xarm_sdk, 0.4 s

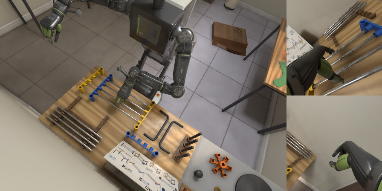R 498 -361 403, 42 0 -91, 89 18 42, 7, tips 15 31 125, 16 63 125, 6 43 74, -10 40 66, -22 39 59. L 434 53 94, 1 2 -100, -100 1 0, 96, tips 15 12 123, 24 -105 124, 6 -106 125, -10 -40 70, -22 -39 62. Base. Camera 793 339 1037, -43 -17 -89, -55 83 11
right.set_servo_cartesian([498.3, -360.9, 403.1, 155.3, 4.1, 99.2])
right.set_gripper_position(63)
right.move_thumb(14.9, 30.8, 124.5)
right.move_index(15.6, 62.5, 125.2)
right.move_middle(6.4, 43.3, 74.1)
right.move_ring(-9.5, 40.2, 66.1)
right.move_little(-21.5, 38.8, 59.4)
left.set_servo_cartesian([433.5, 52.8, 93.7, -179.7, 1.4, -90.4])
left.set_gripper_position(850)
left.move_thumb(15.3, 12.0, 122.8)
left.move_index(23.5, -105.5, 124.4)
left.move_middle(6.0, -106.4, 125.1)
left.move_ring(-9.8, -39.6, 69.9)
left.move_little(-21.6, -39.2, 61.6)
base.move(0.0, 0.0, 0.0)

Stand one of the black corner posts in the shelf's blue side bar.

right.set_gripper_position(60)
right.move_thumb(15.6, 31.2, 123.8)
right.move_index(15.5, 62.6, 125.2)
right.move_middle(6.3, 43.3, 74.2)
right.move_ring(-9.5, 40.2, 66.2)
right.move_little(-21.3, 38.8, 59.1)
left.set_servo_cartesian([441.4, 68.9, 97.7, -179.8, 1.4, -89.9])
left.set_gripper_position(649)
left.move_thumb(15.3, -5.0, 124.8)
left.move_index(23.5, -90.8, 125.6)
left.move_middle(6.0, -94.6, 125.1)
left.move_ring(-9.8, -40.6, 66.3)
left.move_little(-20.7, -38.6, 59.4)
